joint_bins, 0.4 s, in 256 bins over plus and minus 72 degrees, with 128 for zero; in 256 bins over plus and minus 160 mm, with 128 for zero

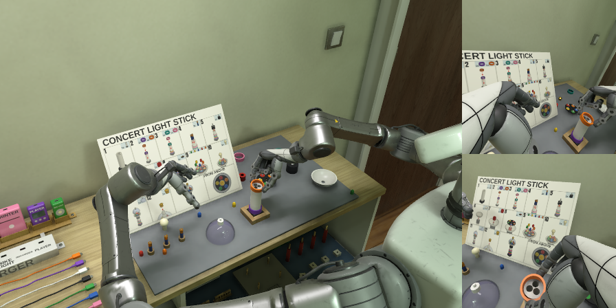R joints 56 44 -44 109 -129 67 -103, 607 -7 137, -1 52 -85, 100 1 0, 23, tips 14 23 134, 17 74 135, 7 49 67, -11 47 60. L joints 43 61 -28 85 -68 64 -172, 624 215 216, -29 -65 -71, -91 41 -1, 104, tips 9 10 133, 25 -112 135, 6 -113 135, -11 -113 131. Torso joints 641. Base. Camera -137 686 986, 64 -50 -59, -60 -80 3

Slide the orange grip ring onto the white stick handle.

119 125 125 126 120 121 126 17 128 128 128 128 128 128 128 128 128 128 128 128 128 128 128 128 128 128 128 255 128 128 128 128 128 128 128 128 128 128 128 128 129 128 128 128
